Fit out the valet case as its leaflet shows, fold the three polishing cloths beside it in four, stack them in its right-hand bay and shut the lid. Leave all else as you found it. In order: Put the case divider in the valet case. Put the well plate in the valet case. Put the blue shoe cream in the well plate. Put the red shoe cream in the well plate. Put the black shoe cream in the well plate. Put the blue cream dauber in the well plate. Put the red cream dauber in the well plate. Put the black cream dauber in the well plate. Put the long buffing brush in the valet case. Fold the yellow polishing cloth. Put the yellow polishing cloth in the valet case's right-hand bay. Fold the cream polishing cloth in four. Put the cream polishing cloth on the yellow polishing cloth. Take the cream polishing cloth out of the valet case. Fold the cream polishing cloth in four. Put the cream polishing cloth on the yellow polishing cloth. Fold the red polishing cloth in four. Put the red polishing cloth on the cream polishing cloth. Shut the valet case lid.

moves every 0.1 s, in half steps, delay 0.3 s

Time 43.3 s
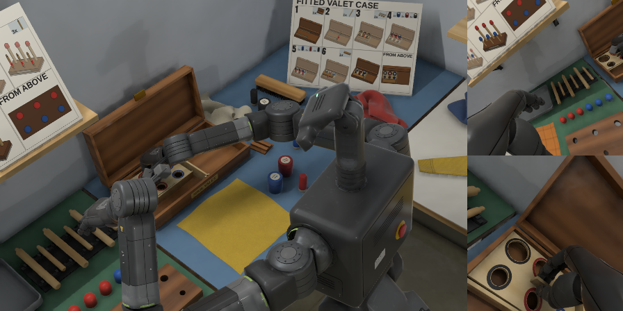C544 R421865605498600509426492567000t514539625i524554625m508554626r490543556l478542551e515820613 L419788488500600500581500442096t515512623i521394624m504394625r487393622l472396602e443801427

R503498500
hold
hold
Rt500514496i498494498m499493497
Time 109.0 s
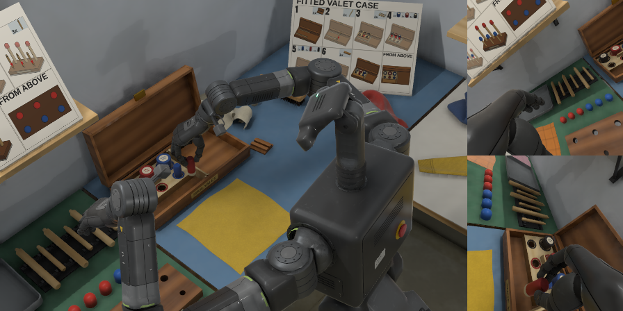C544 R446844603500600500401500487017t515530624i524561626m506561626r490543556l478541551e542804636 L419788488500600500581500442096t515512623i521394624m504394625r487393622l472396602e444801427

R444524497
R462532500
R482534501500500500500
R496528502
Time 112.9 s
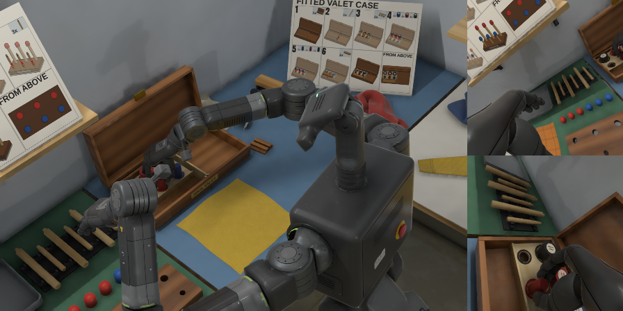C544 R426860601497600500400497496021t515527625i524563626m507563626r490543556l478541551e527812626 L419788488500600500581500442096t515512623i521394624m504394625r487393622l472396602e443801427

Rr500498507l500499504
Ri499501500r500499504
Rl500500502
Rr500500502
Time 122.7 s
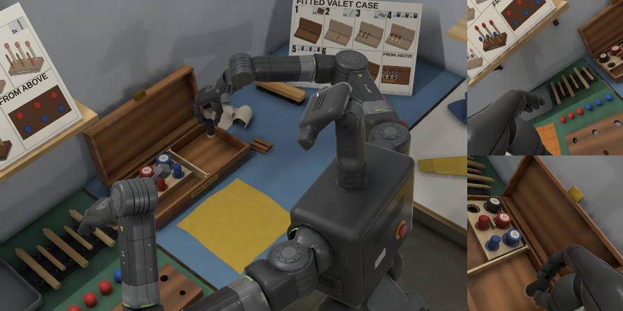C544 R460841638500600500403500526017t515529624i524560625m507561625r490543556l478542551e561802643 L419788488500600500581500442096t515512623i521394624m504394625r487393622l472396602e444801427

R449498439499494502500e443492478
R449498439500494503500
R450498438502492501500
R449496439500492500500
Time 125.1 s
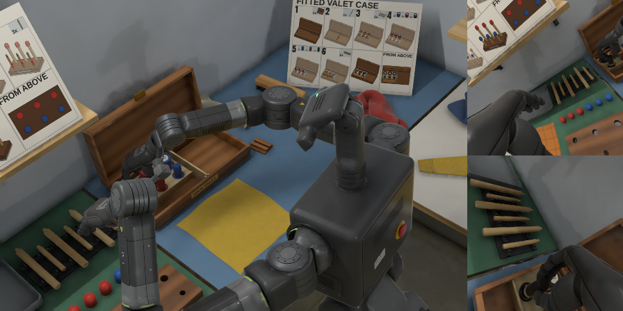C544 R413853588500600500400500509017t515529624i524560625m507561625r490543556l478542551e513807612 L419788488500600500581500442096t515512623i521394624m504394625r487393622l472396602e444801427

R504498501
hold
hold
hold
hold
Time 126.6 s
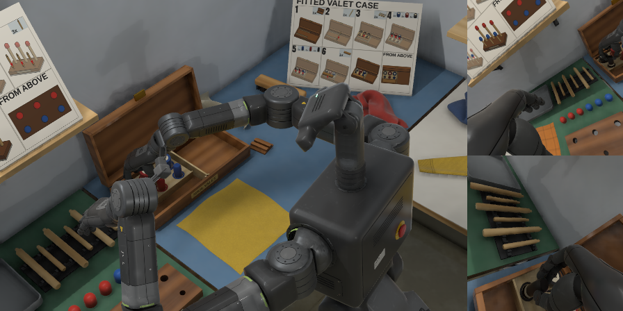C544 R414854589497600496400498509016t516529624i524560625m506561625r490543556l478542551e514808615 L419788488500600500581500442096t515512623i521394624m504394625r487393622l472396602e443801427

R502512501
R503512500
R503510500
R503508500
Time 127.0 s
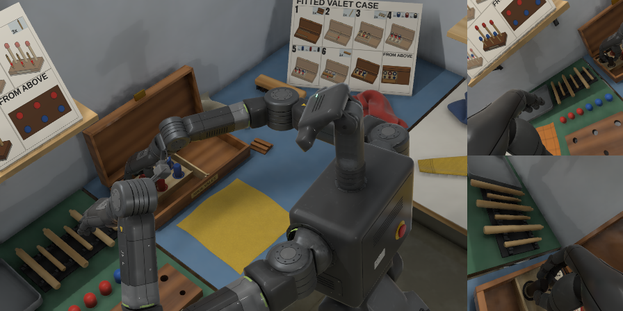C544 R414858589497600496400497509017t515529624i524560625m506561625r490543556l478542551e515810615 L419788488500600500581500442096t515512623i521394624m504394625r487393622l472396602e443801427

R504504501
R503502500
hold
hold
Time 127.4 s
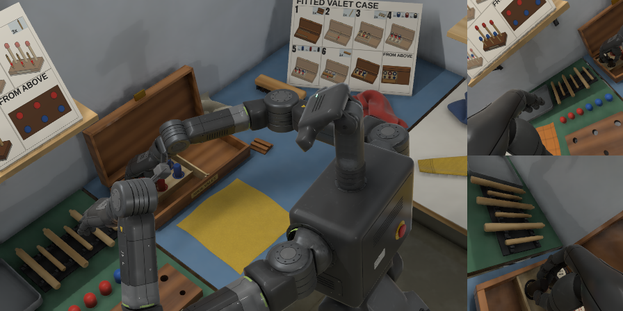C544 R414860588497600496400497509017t515529624i524560625m506561625r490543556l478542551e515812614 L419788488500600500581500442096t515512623i521394624m504394625r487393622l472396602e443801427

hold
Rt500506499i499496499m500498499
Rt500499500i500499500m500499500
Ri500501500m500501500
Rt500499500i500502500m500502500
Rt500499500i500503500m500503500
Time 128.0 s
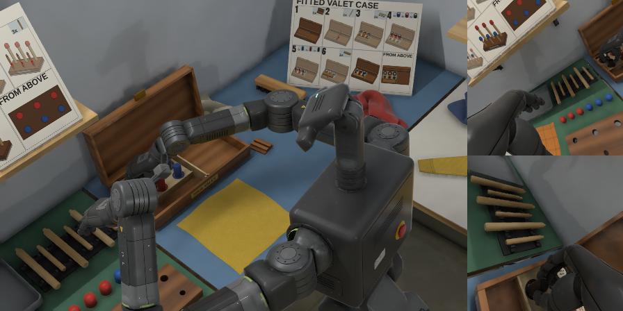C544 R414860588497600496400497509017t515529625i524560625m506561625r490543556l478542551e515812614 L419788488500600500581500442096t515512623i521394624m504394625r487393622l472396602e443801427

Rt500497500i500503500m500503500
Rt500494500i500508500m500506500r500498503l501498502
Rt500497500m500506500r500499503l500499503
Rr500498506l501498505
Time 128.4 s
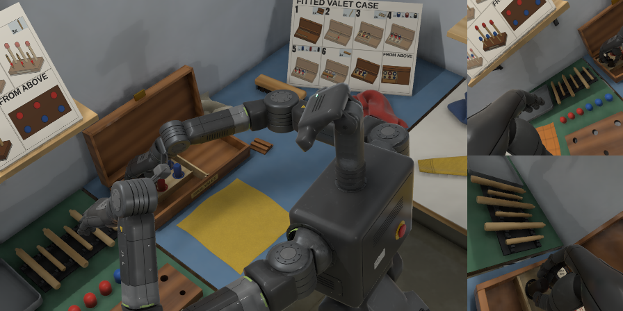C544 R414861588497600496400497509022t515527625i524563626m506564625r490543556l478542551e515812614 L419788488500600500581500442096t515512623i521394624m504394625r487393622l472396602e443801427

Rr500500504l500499503
Rr500500502
Rr500500502l500500502
Rr500500502
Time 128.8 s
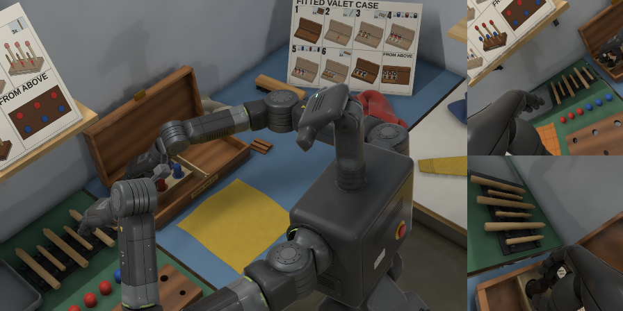C544 R414861588497600496400497509032t515523625i524570626m506570625r490541561l478540555e515812614 L419788488500600500581500442096t515512623i521394624m504394625r487393622l472396602e443801427

Rr500500502
Rr500500502l501500502
R504494501
R504482501
R502466501r500499501l500499501
R503448502
R508438506500502500500e501462506
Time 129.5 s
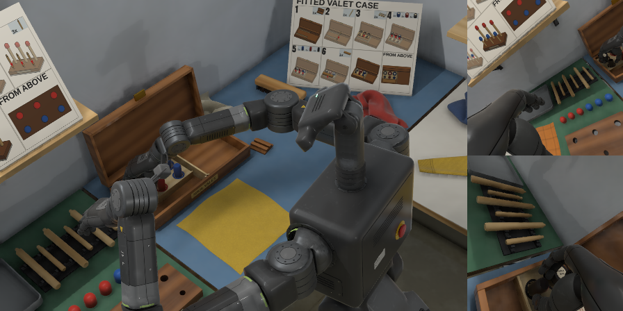C544 R414860588497600496400497509032t515523625i524571626m506570625r490541565l479540559e515812614 L419788488500600500581500442096t515512623i521394624m504394625r487393622l472396602e443801427

R524444521500510500500
R536460536500516500500
R529478528500514500500
hold
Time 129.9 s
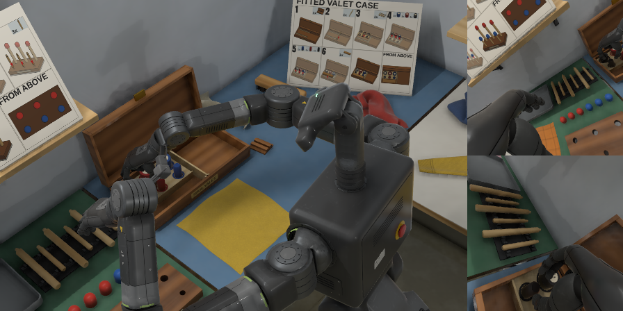C544 R414851589497600496400497509032t515523625i524571626m506570625r490540566l478539560e515807615 L419788488500600500581500442096t515512623i521394624m504394625r487393622l472396602e443801427

hold
hold
hold
R528496529501512498500t500495500i499505500m500505500
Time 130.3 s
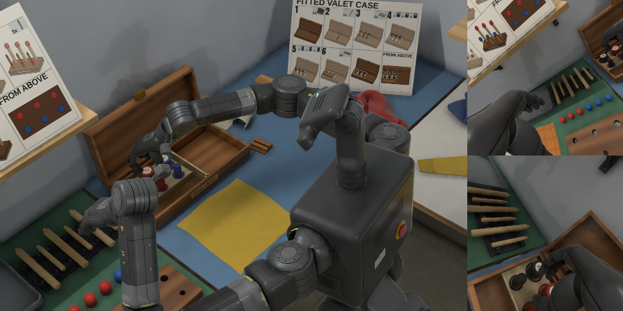C544 R419846594496600496402497518032t515523625i524571626m506570625r490540566l478539560e519804620 L419788488500600500581500442096t515512623i521394624m504394625r487393622l472396602e443801427

R554496558500526497500t500489500i499511500m500511500
R568494572500532497500t500487500i500513500m500513500
R568494569501532498500
R565494566501532498500e550490537
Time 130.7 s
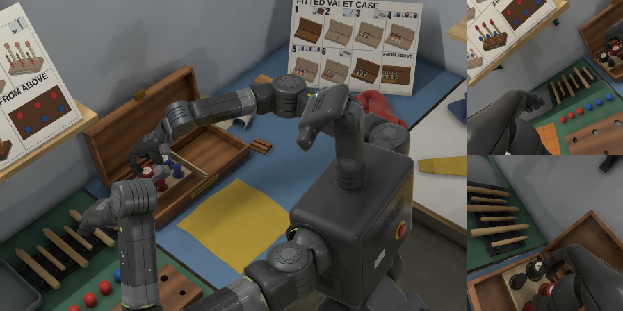C544 R420846596497600497402498521034t515522625i524572626m506571625r490540566l478539560e520804621 L419788488501600500581500442096t515512623i521394624m504394625r487393622l472396602e443801427

R564496568501532498500e548488533
R565496569500532497500e552490531
R567496570500534497500
R567494570501534498500
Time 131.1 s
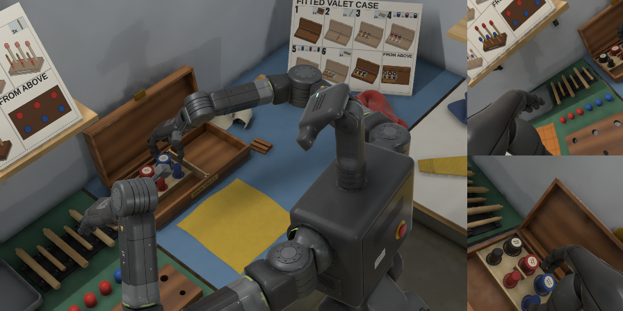C544 R434845610497600498410498543059t515510625i524584626m506584625r490540566l478539560e532803630 L419788488500600500581500442096t515512623i521394624m504394625r487393622l472396602e443801427

R565494569502532497500
R564494568501532496500
R562496567500532497500e545492517
R564496571501534498500
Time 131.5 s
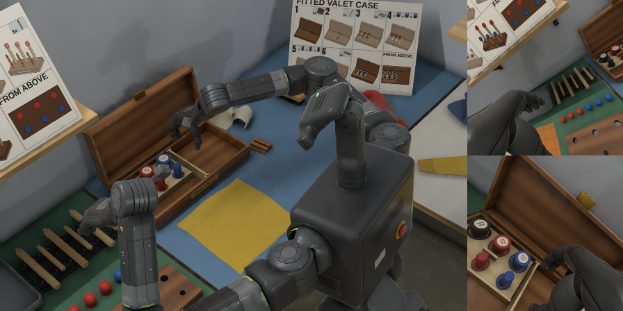C544 R447845625498600499423499563060t515510625i524585626m506584625r490540566l478539560e543801637 L419788488500600500581500442096t515512623i521394624m504394625r487393622l472396602e444801427

R562496569501532498500
R558498569501532498500
R554500570501534498500
R551502571501536498500
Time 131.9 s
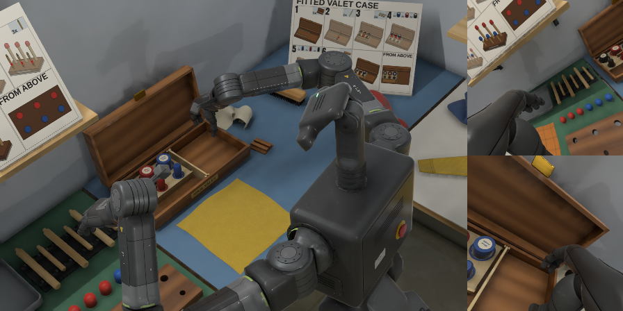C544 R460844639499600500440500580060t515510625i524585626m506584625r490540566l478539560e553801641 L419788488500600500581500442096t515512623i521394624m504394625r487393622l472396602e444801427

R550502572500536500500e526494505
R548502571500536500500
R550500572500536500500
R551502571500536500500
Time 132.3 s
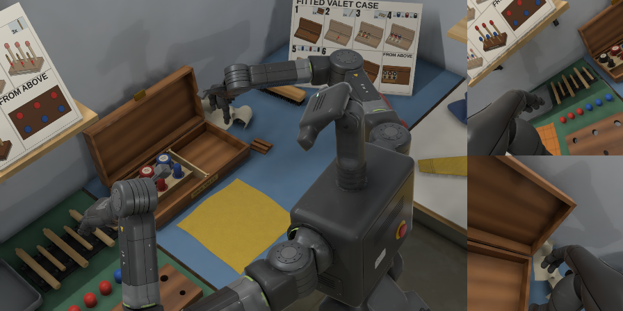C544 R471844654500600500461500592060t515510625i524585626m506584625r490540566l478539560e560801643 L419788488500600500581500442096t515512623i521394624m504394625r487393622l472396602e444801427

R548502571500536500500
R547502570500536500500
R550502572501536498500e507496501
R551502571501534498500e504494501
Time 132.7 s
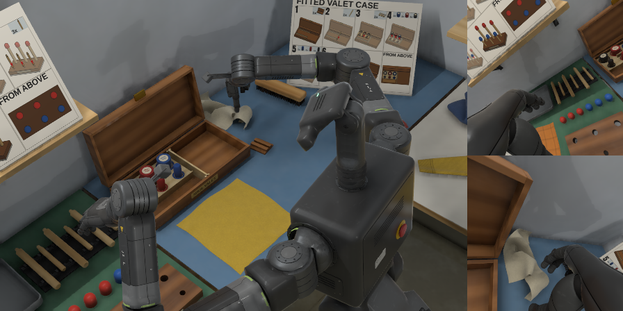C544 R481845669500600500486500599060t515510625i524585626m506584625r490540566l478539560e565801643 L419788488500600500581500442096t515512623i521394624m504394625r487393622l472396602e444801427

R550500570500534500500
R548502568500536500500
R547502570503536500500
R548502571503536500500
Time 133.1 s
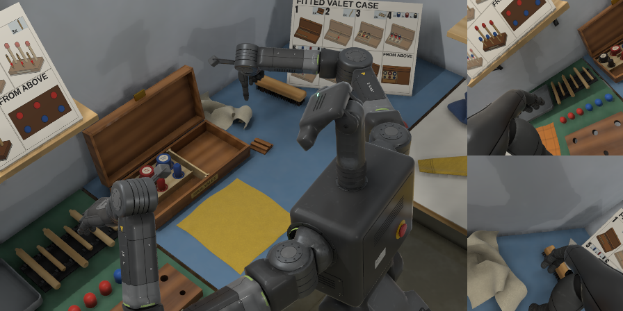C544 R491846685500600500512500599060t515510625i524585626m506584625r490540566l478539560e566801644 L419788488500600500581500442096t515512623i521394624m504394625r487393622l472396602e444801427

R548502571502536501500
R548506568500532500500
R545514566500528500500
R535530553501518498500
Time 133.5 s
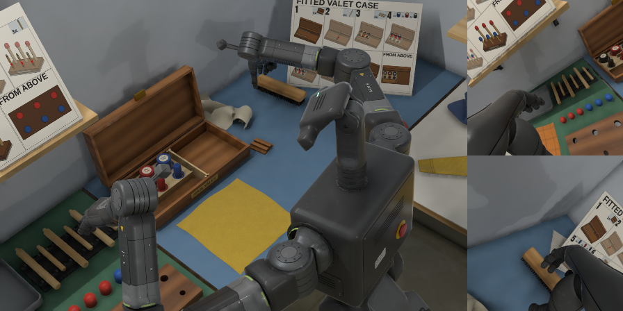C544 R501847700500600500538500593060t515510625i524585626m506584625r490540566l478539560e564801643 L419788488500600500581500442096t515512623i521394624m504394625r487393622l472396602e444801427

R523546539
R512546520e494514495
R505536507
R503518500502500501500
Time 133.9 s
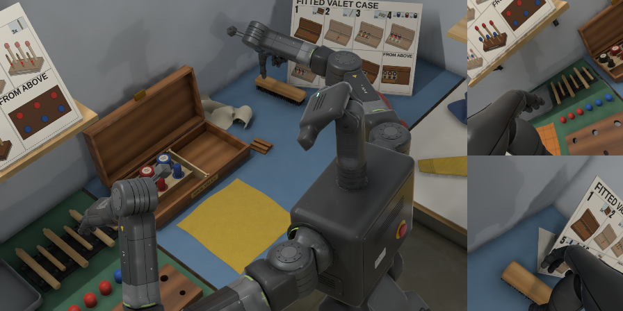C544 R510851713500600499555501583060t515510625i524585626m506584625r490540566l478539560e558803642 L419788488500600500581500442096t515512623i521394624m504394625r487393622l472396602e444801427

hold
R501498498
hold
hold
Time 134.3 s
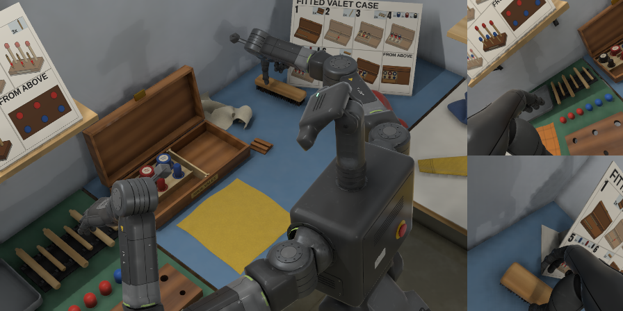C544 R511859716500600499555500583060t515510625i524585626m506584625r490540566l478539560e556806642 L419788488500600500581500442096t515512623i521394624m504394625r487393622l472396602e444801427

hold
hold
R500498497
hold
R500498497
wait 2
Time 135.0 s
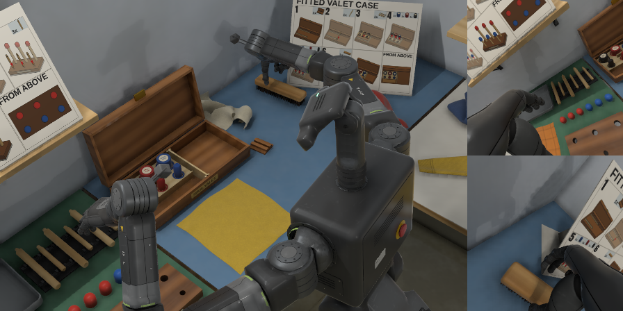C544 R511859716500600500555500583060t515510625i524585626m506584625r490540566l478539560e557806642 L419788488500600500581500442096t515512623i521394624m504394625r487393622l472396602e444801427

hold
R503500500
R503504500500502500500
R504508498500506500500
R502512497500508500500
R504514498500506500500
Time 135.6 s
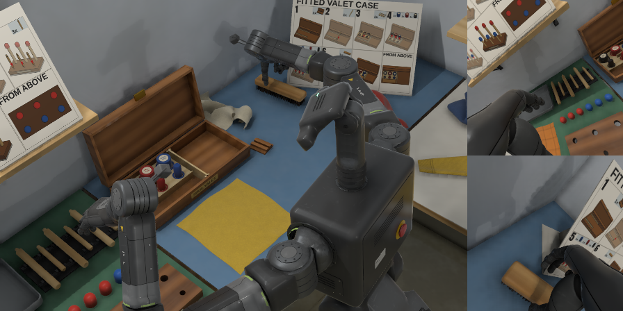C544 R511859716500600500556500583060t515510625i524585626m506584625r490540566l478539560e556806642 L419788488500600500581500442096t515512623i521394624m504394625r487393622l472396602e444801427

R504518498500506500500
R504518498
R501516498
R501512498
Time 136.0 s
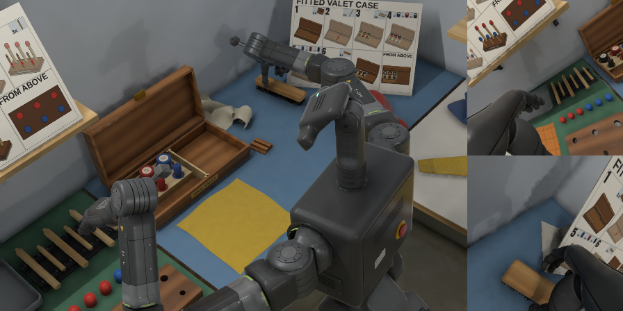C544 R511862715500600500559500581060t515510625i524585626m506584625r490540566l478539560e555807641 L419788488500600500581500442096t515512623i521394624m504394625r487393622l472396602e444801427

R501508498
R503504500
hold
hold
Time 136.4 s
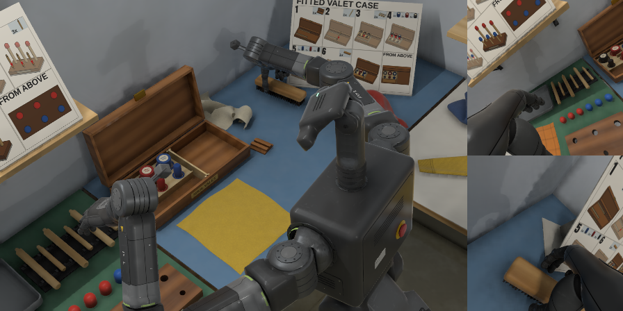C544 R511866715500600500560500580060t515510625i524585626m506584625r490540566l478539560e554809641 L419788488500600500581500442096t515512623i521394624m504394625r487393622l472396602e444801427

hold
Rt500506500i500496500m500495500
hold
Ri500495500m500495500
Rt500504500i500495500m500495500
Rt500504500i500495500m500495500
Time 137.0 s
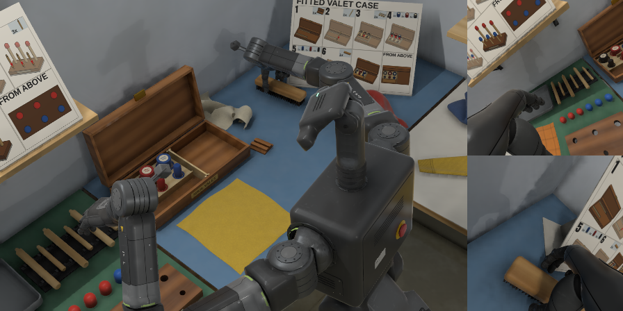C544 R511866715500600500560500580058t515511625i524584626m506583625r490540566l478539560e554809640 L419788488500600500581500442096t515512623i521394624m504394625r487393622l472396602e444801427

Rt500504500i500495500m500495500
Rt500504500i500494500m500501500
Rt500499500i500494500
Rt500504499i499497499m500498499
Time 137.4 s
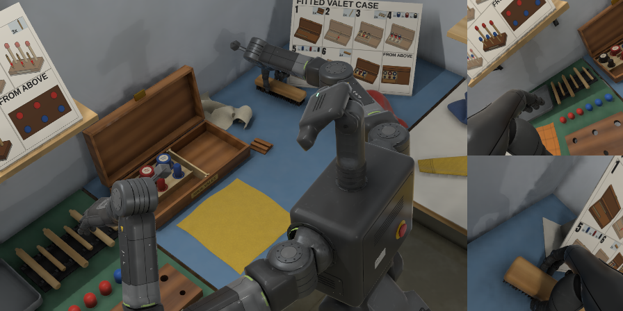C544 R511866715500600500560500580045t515517625i524577626m506577625r490540566l478539560e554809640 L419788488500600500581500442096t515512623i521394624m504394625r487393622l472396602e444801427

Rt501515497i499494498m500492498r500500498l501501498
Rt502525494i499490497m500488497r500500497
Rt502527493i499487497m500488497r500500497l501500497
Rm500488497r500500497l501500497
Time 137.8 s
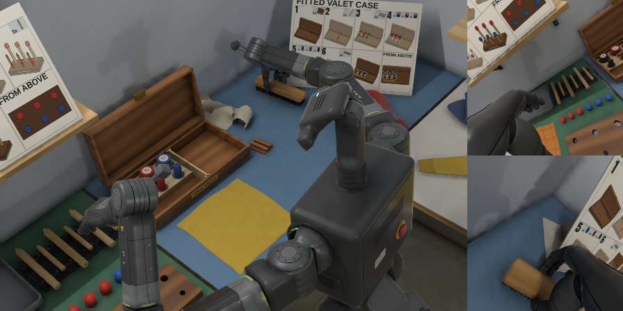C544 R511866715500600500560500580043t515517625i524573626m506576625r490540566l478539560e554809640 L419788488500600500581500442096t515512623i521394624m504394625r487393622l472396602e444801427

R501494498i498487497r500500497
R501484498r500500497l500500498
R501470498r500500497l500500498
R501454498
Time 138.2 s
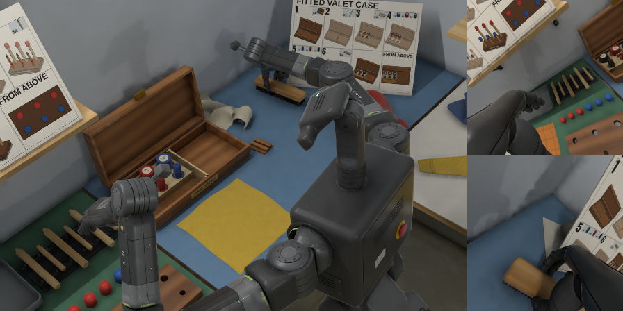C544 R511866715500600500560500580039t515520624i524573625m506574625r490540563l479539557e554809640 L419788489500600500581500442096t515512623i521394624m504394625r487393622l472396602e444801427

R501442496500498500500r500501497l500501498
R500438487500496500500
R497444475500492500500
R492458458500484500500r500501499l500501498
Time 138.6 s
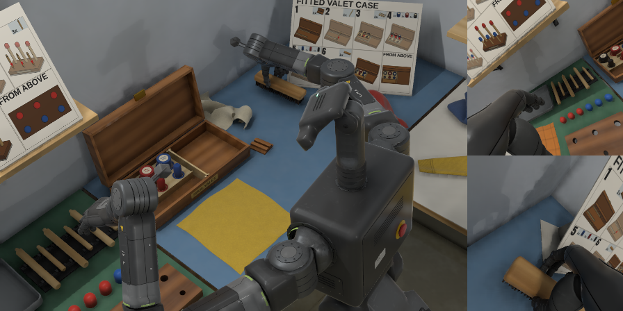C544 R511861715500600500560500580039t515520624i523573625m506574625r490540559l479539554e555807641 L419788489500600500581500442096t515512623i521394624m504394625r487393622l472396602e444801427

R492472443500478500500e558486510
R490482431500474500500e559488509
R488486425498472499500r499501499
R487490423497470500500
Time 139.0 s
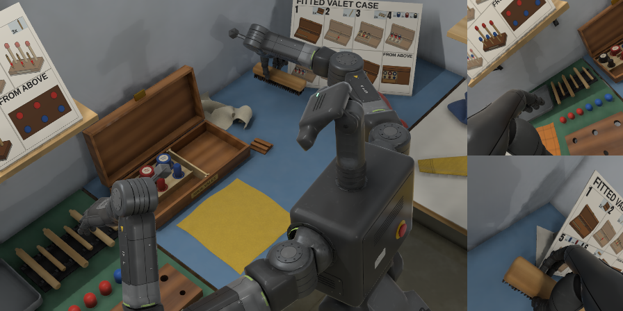C544 R510851710500600500555500584039t515520624i523573625m506574625r490541557l478541552e561803643 L419788488500600500581500442096t515512623i521394624m504394625r487393622l472396602e444801427

R487490423497470500500
R487490423499470502500
R485490422500470500500
R485490425498472499500
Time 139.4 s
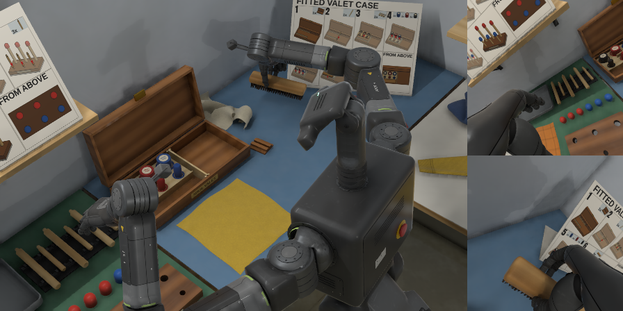C544 R508848696500600500537500593039t515520624i523573625m506574625r490542556l478541551e573801644 L419788488500600500581500442096t515512623i521394624m504394625r487393622l472396602e444801427

R482490425498472499500
R477492429497472500500e507492501
R470494431497472500500
R463494433500472500500
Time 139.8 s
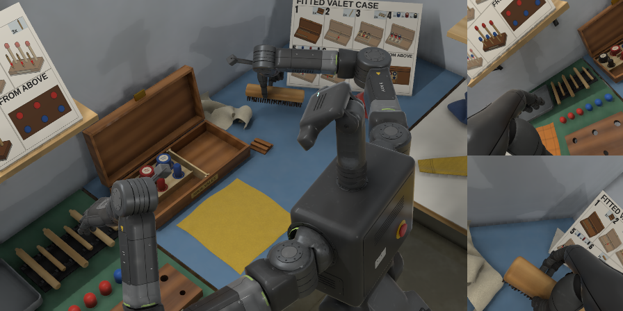C544 R504846680500600501517499599038t515520624i523573625m506574625r490542556l478541551e579802644 L419788488500600500581500442096t515512623i521394624m504394625r487393622l472396602e444801427

R457494435500472500500
R454498436500472500500
R454498439498472499500
R454498439498472499500e468496498
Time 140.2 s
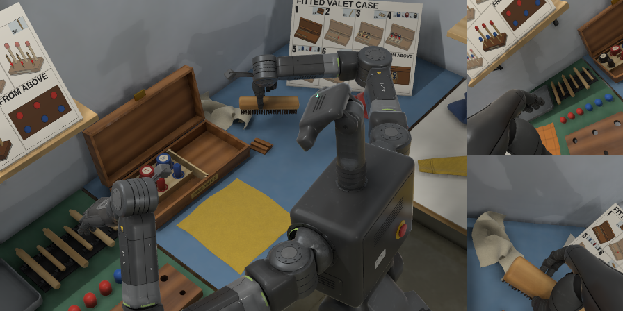C544 R498845666500600500497500600038t515520624i523573625m506574625r490542556l478541551e579801644 L419788488500600500581500442096t515512623i521394624m504394625r487393622l472396602e443801427

R454496439499474502500i499487498m499487496r500501500l500501500e468494498
R456496440499474502500e462496496
R456498440500474500500e462500496
R454496439500472500500e461498495
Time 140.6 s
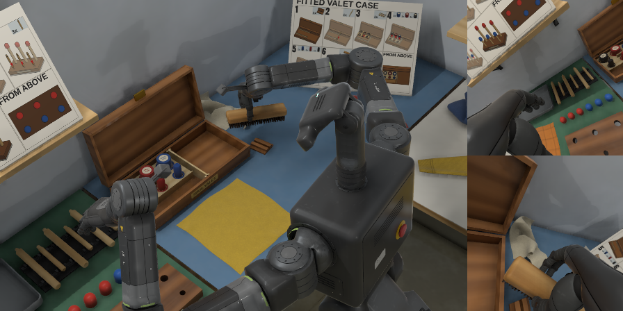C544 R488845652501600500476500597038t515520624i523573625m506574625r490542556l478541551e572801644 L419788488500600500581500442096t515512623i521394624m504394625r487393622l472396602e443801427

R455498437500472500500
R454496439499472502500
R454496439499472502500
R456498440500474500500
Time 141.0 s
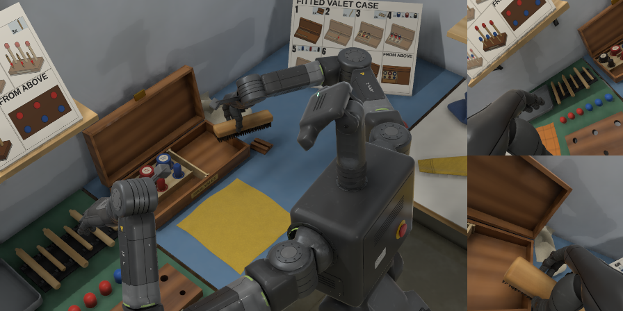C544 R479845640500600500458500591038t515520624i524573626m506574625r490543556l478542551e564801643 L419788488500600500581500442096t515512623i521394624m504394625r487393622l472396602e444801427

R454498439500474500500e454496487
R454498439500476500500e451494484
R453496440500480500500e448496482
R453500443500484500500e448502479
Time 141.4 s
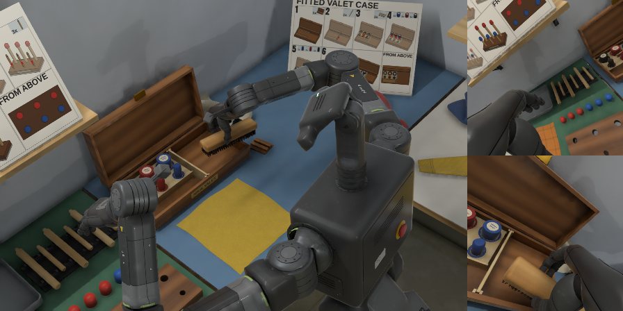C544 R469845627500600500441500581038t515520624i524573626m506574625r490543556l478542551e555801641 L419788488500600500581500442096t515512623i521394624m504394625r487393622l472396602e444801427

R452500445500490503500e440502473
R450500443500494503500e438500469
R449502445
R448500446
